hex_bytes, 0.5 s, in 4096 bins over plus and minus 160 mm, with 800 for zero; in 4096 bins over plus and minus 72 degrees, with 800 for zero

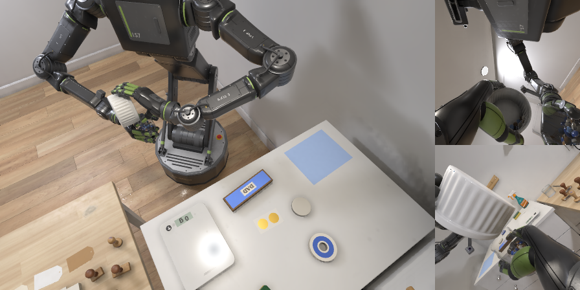R -258 658 503, 100 -1 9, 9 1 -100, 36, tips 16 27 123, 21 94 127, 5 62 125, -12 76 121, -28 96 107. L -310 557 489, -89 46 -6, 38 64 -67, 96, tips 15 9 123, 21 -112 120, 5 -110 125, -12 -107 122, -28 -103 103. Camera 799, -4 85 52, 100 5 0

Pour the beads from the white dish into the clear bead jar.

800800800800800800C9E80080080080080080080080080080080080080B7E47FD8547F37958A770A89810C800800800800800800800800800800800800800800800
